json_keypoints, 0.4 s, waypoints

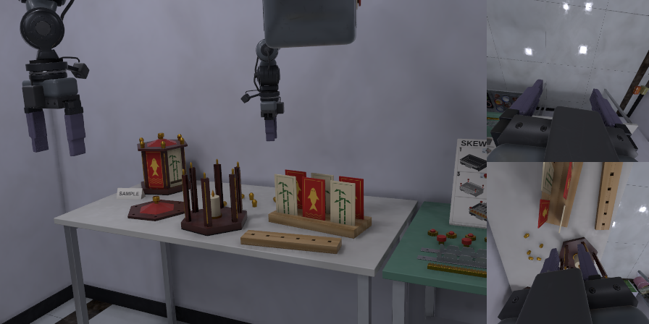R 200 -550 313, -1 0 -100, 0 100 0, 38. L 441 329 462, 0 0 -100, 94 -34 0, 94. Base. Camera -101 1151 628, 23 -95 -23, -97 -22 -5
{"right": {"points": [201.3, -550.2, 432.8, 200.5, -579.4, 312.9, 200.3, -521.4, 312.8]}, "left": {"points": [440.6, 329.5, 582.1, 494.1, 309.9, 462.1, 387.0, 349.0, 462.1]}, "base": [0.0, 0.0, 0.000]}

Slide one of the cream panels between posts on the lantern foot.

{"right": {"points": [156.3, -568.0, 433.0, 144.7, -594.4, 313.0, 168.2, -541.4, 313.1]}, "left": {"points": [440.0, 329.5, 581.9, 493.4, 310.0, 461.9, 386.3, 349.1, 462.0]}}
